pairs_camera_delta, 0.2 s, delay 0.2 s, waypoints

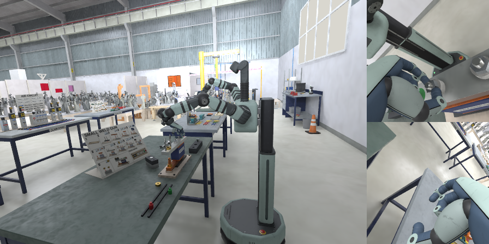R 165 -191 2006, 6 98 19, -87 -4 48, 26, tips 13 13 91, 13 66 91, 5 37 62, -8 34 55. L -32 111 1296, 5 98 19, -100 6 -8, 5, tips 20 -27 91, 15 -53 93, 5 -38 53, -8 -36 47. Base. Camera 518, -6 -98 -19

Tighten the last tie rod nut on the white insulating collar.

R: position x=+0 y=+0 z=-1 rotation rx=+0.1 ry=+0.0 rz=+0.0 grip=+1 thumb thumb_x=+0 thumb_y=+0 thumb_z=+0 index index_x=-1 index_y=+0 index_z=+1 middle middle_x=+0 middle_y=+0 middle_z=+0 ring ring_x=+0 ring_y=+0 ring_z=+0 | L: position x=+1 y=+2 z=-5 rotation rx=-0.6 ry=-6.6 rz=-1.5 grip=+5 thumb thumb_x=-1 thumb_y=+4 thumb_z=+0 index index_x=-1 index_y=-4 index_z=-1 middle middle_x=+0 middle_y=+0 middle_z=+0 ring ring_x=+0 ring_y=+0 ring_z=+0 | base forward=+0 left=+0 turn_left=+0.0
